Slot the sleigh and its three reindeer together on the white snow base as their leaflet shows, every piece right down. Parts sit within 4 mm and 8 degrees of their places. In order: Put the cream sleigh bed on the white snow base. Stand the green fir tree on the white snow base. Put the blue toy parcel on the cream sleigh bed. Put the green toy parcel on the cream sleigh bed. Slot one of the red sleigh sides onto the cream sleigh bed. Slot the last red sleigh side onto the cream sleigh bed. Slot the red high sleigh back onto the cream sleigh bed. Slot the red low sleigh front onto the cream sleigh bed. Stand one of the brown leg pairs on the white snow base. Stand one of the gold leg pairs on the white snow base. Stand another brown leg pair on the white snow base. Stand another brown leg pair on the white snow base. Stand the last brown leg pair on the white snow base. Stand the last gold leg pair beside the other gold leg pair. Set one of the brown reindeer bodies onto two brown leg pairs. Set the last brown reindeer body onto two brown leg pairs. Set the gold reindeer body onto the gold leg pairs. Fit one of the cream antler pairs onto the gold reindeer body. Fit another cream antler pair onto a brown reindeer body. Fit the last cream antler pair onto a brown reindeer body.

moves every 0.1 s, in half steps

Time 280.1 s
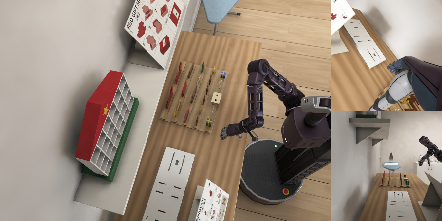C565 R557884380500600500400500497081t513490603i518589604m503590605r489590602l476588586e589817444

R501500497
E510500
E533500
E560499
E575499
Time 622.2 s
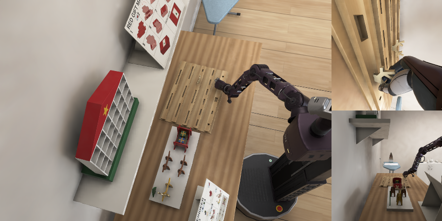C565 R557943497522571567405500532002t513531605i518546605m503545606r490558603l477559592e598850459

Rt499512496m500495497
Rt500514495i499494498
hold
hold
R501488497
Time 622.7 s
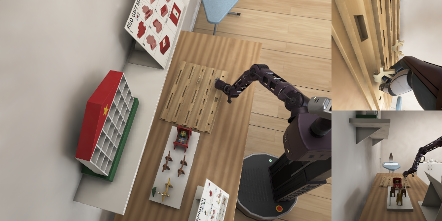C565 R557943497522571567405500532001t512532605i517546606m503546605r490558603l477559592e598850459

R501476497
R498466494500498500500
R493464486500496500500
R484456465500492500500
R475450444500486500500
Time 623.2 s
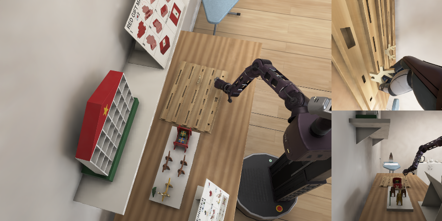C565 R555934493519571568404500528001t512532605i517546606m503546605r490558603l477559592e601844463

R468442426500478500500
R459436412500474500500
R455434403500472500500e498468508
R454434401500472500500
R454436401500472500500
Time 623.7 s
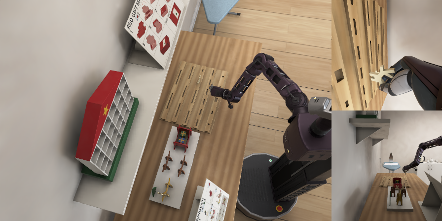C565 R543918470503571570400500505001t512532605i517546606m502546605r490558603l477559592e602836466

R455436403502472499500
R455436403502472499500
R455436403500472500500
R454436401500472500500e470486491
R454436401500472500500e463482488
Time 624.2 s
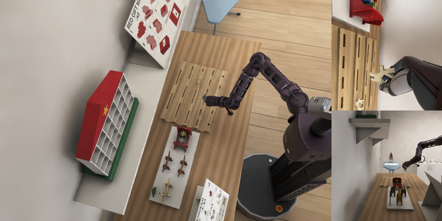C565 R531902445486571569402500480001t512532605i517546606m503546605r490558603l477559592e597833465

R455436403500472500500
R456436404500472500500
R458440411500472500500
R463446419500476500500
R470458436498482501500
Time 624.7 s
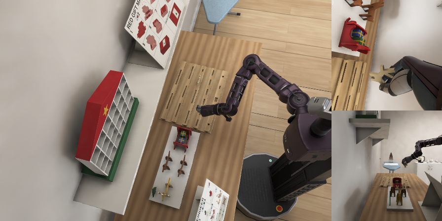C565 R520887423471571564409500458001t512532605i517546606m502546605r490558603l477559592e586830460

R479470454498486501500
R490482473
hold
hold
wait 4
R503500498
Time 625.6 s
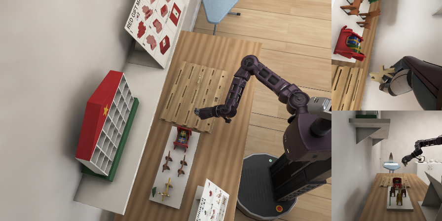C565 R517884419467571563411500454001t512532605i517546606m502546605r490558603l477559592e583829458

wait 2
R501500497
hold
R501502497
R502508499e500504500
R502520499e498516501
